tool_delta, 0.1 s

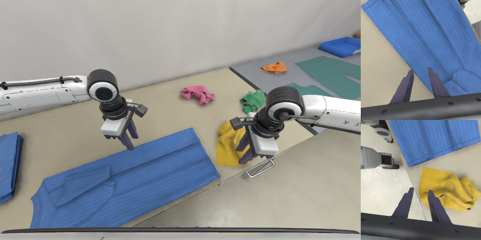R 227 460 215, 0 100 0, 10 0 100, 40. L -185 449 266, 0 100 0, -10 0 -100, 40. Base. Head 0 50. Camera 1368, 0 77 64, 100 0 0

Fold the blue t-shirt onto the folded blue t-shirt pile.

R515497502500500517500 L529478502500501516500 B500500500
